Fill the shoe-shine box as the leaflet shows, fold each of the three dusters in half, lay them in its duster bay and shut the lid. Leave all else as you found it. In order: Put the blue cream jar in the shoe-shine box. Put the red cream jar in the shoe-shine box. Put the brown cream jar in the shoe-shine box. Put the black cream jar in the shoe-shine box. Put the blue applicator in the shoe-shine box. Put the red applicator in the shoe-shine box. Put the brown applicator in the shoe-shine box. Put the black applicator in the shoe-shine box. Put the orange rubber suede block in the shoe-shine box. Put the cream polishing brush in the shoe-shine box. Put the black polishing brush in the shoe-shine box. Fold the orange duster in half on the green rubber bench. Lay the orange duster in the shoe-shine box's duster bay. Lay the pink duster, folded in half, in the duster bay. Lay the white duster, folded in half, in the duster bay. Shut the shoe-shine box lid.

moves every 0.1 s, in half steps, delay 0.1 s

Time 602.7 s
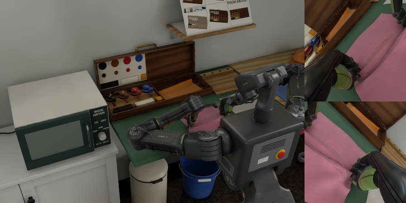C535 R589763592498600501448498585000t516545622i523559626m506554623r490543556l478542551e671710605 L541763576500600501514501401001t516459623i523442626m506445624r490458556l478458551e478739522

hold
Lm500503499
hold
R502500495 L503498497
R502492495 L503490497
R502484495 L501482497t500491497
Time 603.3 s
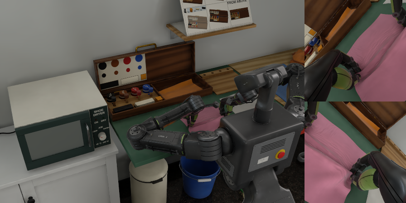C535 R589763592499600501447499585000t516544622i523559625m506554623r490543556l478542551e671710605 L542763575500600500514500401000t516458622i524443625m506445623r490457556l478458551e478739522

R501478497m499496499 L499478498
R499478498 L499478498
R500476500 L500476500
R500474500m500498499 L501474502
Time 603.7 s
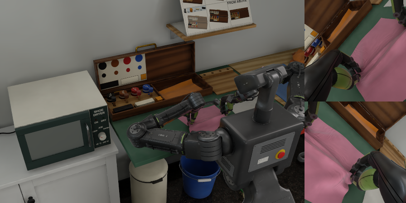C535 R589759591499600501447499585000t516545622i523558625m506552623r490543556l478542551e671707604 L541759575500600500514500401000t516458623i524443625m506445624r490457556l478458551e478737523

R500474500t501507498 L502476499
R500476500 L500476500
R498476501 L500474500e494474502
R500482500t500508497i499493498 L500482500e493476498
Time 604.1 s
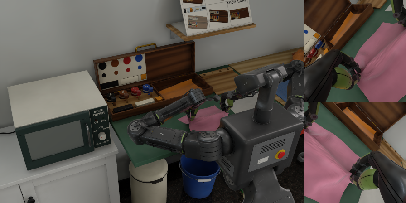C535 R589754592499600501447499585000t516545622i523558625m506552623r490543556l478542551e672705604 L541754576500600500514500401000t516458623i524443625m506445624r490457556l478458551e478734525

L499492498
R501496497m500497499
L501498497
hold
R500488500 L502488499
R498474501 L500474500e502478506
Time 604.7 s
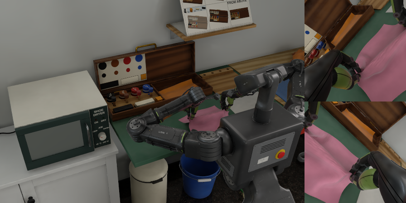C535 R588752592499600501447499585000t516545622i523558626m506551623r490543556l478542551e672703603 L541752576500600500514500401000t516458623i524443625m506445624r490457556l478458551e478730525

R497458503 L499458503e496454501
R497446503499498498500 L497448503e499450503
R498438505e500482496 L498442505e501444502
R496438506e500470489 L500440506e503442501
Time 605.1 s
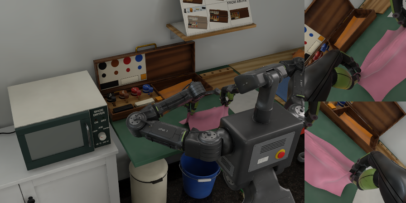C535 R588743593500600500447500585000t516545622i523558626m506551623r490543556l478542551e672699602 L541743577500600500514500401000t516458623i524443625m506445624r490457556l478458551e478720526

R495442508 L497440510e505450502
R493444515499498498500 L494444513e508458503
R490450523 L491450521500498500500e506456500
R486456531500498500500 L489454528e509458501
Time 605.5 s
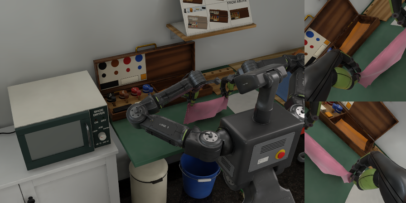C535 R587732595501600500446501584000t516545622i523558626m506551623r490543556l478542551e672694600 L540732579500600500514500401000t516458623i524443625m506445624r490457556l478458551e478712526

R484460538501496502500 L487458533501496502500e509472507
R484462542503496501500 L486460537503496501500
R483466545503496501500 L483466541503496501500
R479472546 L480472544503496501500
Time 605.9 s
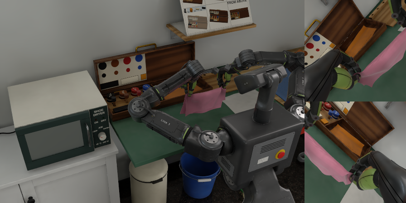C535 R583723604501600500444500583000t516545622i523558626m506551623r490543556l478542551e669692600 L537722587500600500517500401000t516458623i524443625m506445624r490457556l478458551e481705528

R478478549503498501500 L479476546
R478482549503498503500 L479482546504498500500
R479488551 L480490548
R479494551503500501500 L479494551
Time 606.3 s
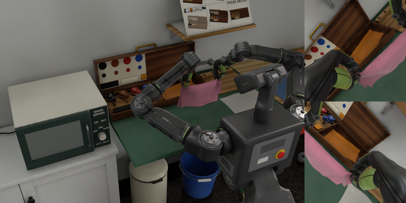C535 R579719614500600501442499582000t516545622i523558626m506551623r490543556l478542551e666692601 L533719596499600501518502402000t516458623i524443625m506445624r490457556l478458551e483704531

R477498552504500500500 L477498552503500501500
R476498554505500502500 L477498552504500500500
R476498554 L477498552504500500500
R477498552503500503500 L477498552
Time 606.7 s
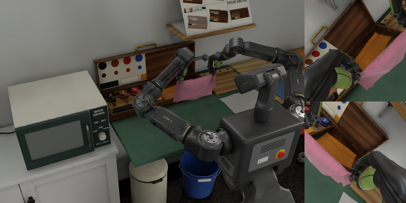C535 R573718626499600503442497581000t516545622i523558626m506551623r490543556l478542551e662694603 L528718608499600503519503402000t516458623i524443625m506445624r490457556l478458551e485705534

R477498552 L477500552504498500500
R478498553503500501500 L479500551
R480500544503500501500 L481498541504500500500
R486500531 L486496531
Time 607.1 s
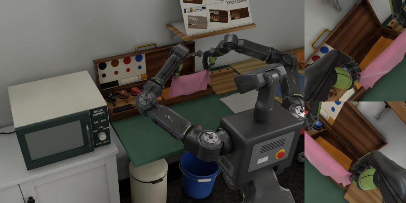C535 R567718639498600504442495581000t516545622i523558626m506551623r490543556l478542551e654695605 L523718621499600505519505402000t516458623i524443625m506445624r490457556l478458551e489706539

R493496515503500501500 L493496515
R500496504
L501498497
R501498497
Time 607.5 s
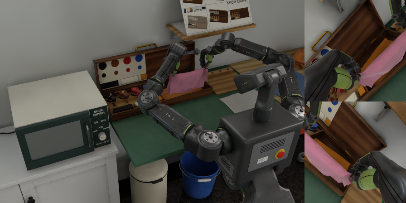C535 R566718643497600505442494581000t516545622i523558626m506551623r490543556l478542551e653695605 L521718624499600506519506402000t516458623i524443625m506445624r490457556l478458551e489706540

hold
hold
hold
hold
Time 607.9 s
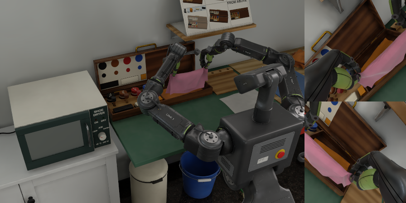C535 R566718643497600505442494581000t516545622i523558626m506551623r490543556l478542551e653695605 L521718624499600506519506402000t516458623i524443625m506445624r490457556l478458551e489706540

hold
hold
hold
hold
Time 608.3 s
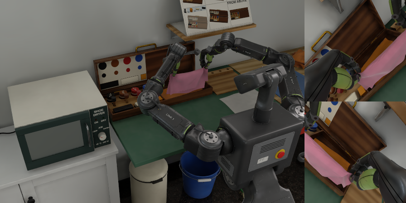C535 R566718643497600505442494581000t516545622i523558626m506551623r490543556l478542551e653695605 L521718624499600506519506402000t516458623i524443625m506445624r490457556l478458551e489706540

hold
hold
hold
hold
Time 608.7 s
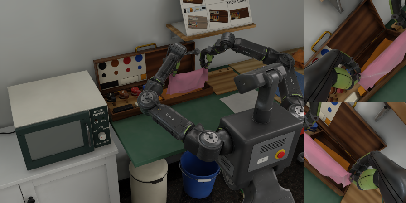C535 R566718643497600505442494581000t516545622i523558626m506551623r490543556l478542551e653695605 L521718624499600506519506402000t516458623i524443625m506445624r490457556l478458551e489706540

hold
hold
hold
hold
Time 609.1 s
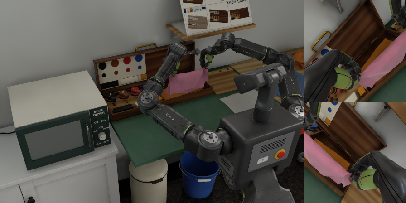C535 R566718643497600505442494581000t516545622i523558626m506551623r490543556l478542551e653695605 L521718624499600506519506402000t516458623i524443625m506445624r490457556l478458551e489706540

hold
hold
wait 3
R501502497 L502502499
R504508499 L501508504
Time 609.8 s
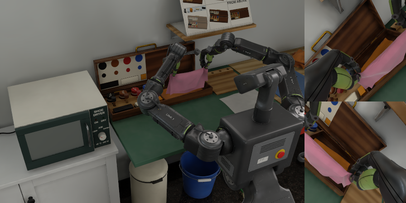C535 R566718643497600505442494581000t516545622i523558626m506551623r490543556l478542551e653695605 L521718624499600506519506402000t516458623i524443625m506445624r490457556l478458551e489706540

R506516498 L502516506
R506522500 L503520507
R506522500501500502500 L503522507
R506522498 L501522508
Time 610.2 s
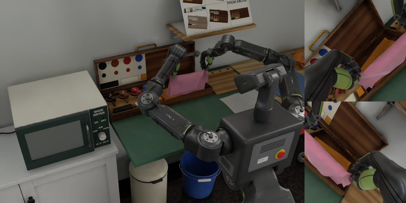C535 R567722643497600505442494581000t516545622i523558626m506551623r490543556l478542551e654697605 L521722626499600506519506402000t516458623i524443625m506445624r490457556l478458551e490708540

R503518503 L498518511503500501500
R499516509 L495516515
R496514512503500501500 L493514515
R492514514 L493514515
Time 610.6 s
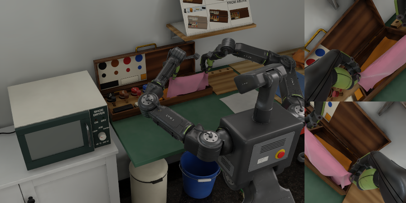C535 R567726644496600505442493581000t516545622i523558626m506551623r490543556l478542551e656700606 L521726629498600507519507402000t516458623i524443625m506445624r490457556l478458551e490711541

R493514515 L493514515503500501500
R495514515 L493514515
R495516510 L494516513
R496518506503500501500 L495516510
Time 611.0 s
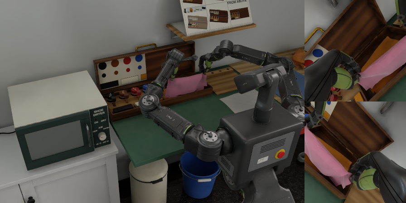C535 R566730648496600506442492581000t516545622i523558626m506551623r490543556l478542551e654702606 L519730633498600508519508402000t516458623i524443625m506445624r490457556l478458551e491712542

R497514503 L497514508
R499510503 L497510503
hold
hold
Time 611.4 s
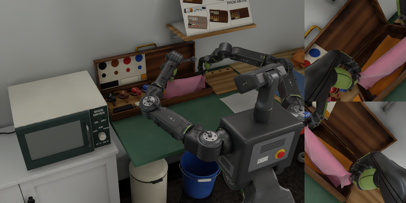C535 R565733649495600507442491581000t516545622i523558626m506551623r490543556l478542551e654704607 L518733635498600508519508402000t516458623i524443625m506445624r490457556l478458551e491714543

hold
hold
hold
hold
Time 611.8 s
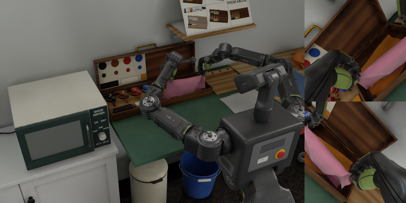C535 R565733649495600507442491581000t516545622i523558626m506551623r490543556l478542551e654704607 L518733635498600508519508402000t516458623i524443625m506445624r490457556l478458551e491714543

hold
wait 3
R502502499 L499502503
R502508499 L498506505502500499500
R500514500501500502500 L497510508
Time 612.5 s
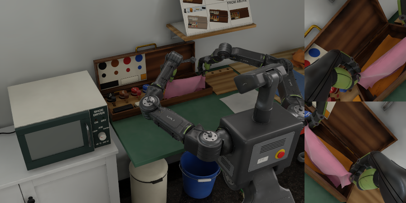C535 R565734649495600507442491581000t516545622i523558626m506551623r490543556l478542551e654704607 L518734636498600508519508402000t516458623i524443625m506445624r490457556l478458551e491715543

R500516500 L495512510503500501500
R500516500503500501500 L496514512503500501500
R501516502503500501500 L495516510503500501500
R499516503503500503500 L493516511503500501500
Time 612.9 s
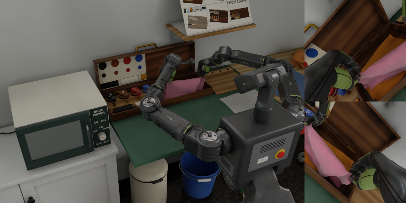C535 R565738650494599509442490581000t516545622i523558626m506551623r490543556l478542551e655706607 L517737639498599510519510402000t516458623i524443625m506445624r490457556l478458551e492717544

R498514505 L493516511504500500500
R497512508503500501500 L494514513
R495512508 L493514511
R495512508 L496514512503500501500
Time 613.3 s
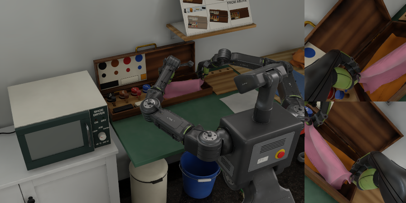C535 R564741652493599510443488581000t516545622i523558626m506551623r490543556l478542551e655708608 L515741642498599512519512403000t516458623i524443625m506445624r490457556l478458551e492719545

R495510510503500501500 L495514510
R497506508 L497510508
R498504505 L498504505502500499500
L499500503
